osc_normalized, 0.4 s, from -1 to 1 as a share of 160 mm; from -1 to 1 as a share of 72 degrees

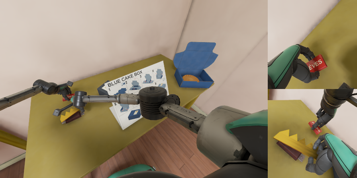R 551 182 54, 9 4 -100, 89 45 9, 15, tips 17 25 107, 17 66 108, 6 44 70, -9 40 62, -20 39 55. L 672 264 61, 0 -1 -100, -100 -3 0, 40, tips 15 -19 124, 24 -73 125, 6 -74 125, -10 -43 56, -22 -42 51. Base. Head -18 42. Camera 106 -26 591, 67 -23 -71, -31 -95 2

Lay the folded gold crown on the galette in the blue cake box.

[-0.001, -0.001, 0.018, 0.000, 0.000, 0.000, 1.00, 0.000, 0.000, 0.000, 0.000, 0.000, 0.000, 0.000, 0.000, -0.021, 0.001, 0.000, -0.017, -0.003, -0.001, -0.009, 0.001, 0.000, 0.011, 0.000, 0.000, 0.000, 0.48, 0.000, 0.000, 0.000, 0.000, 0.000, 0.000, 0.000, 0.000, 0.000, 0.000, 0.000, 0.000, 0.000, 0.000, 0.000, 0.000, 0.000, 0.000, 0.000, 0.000]
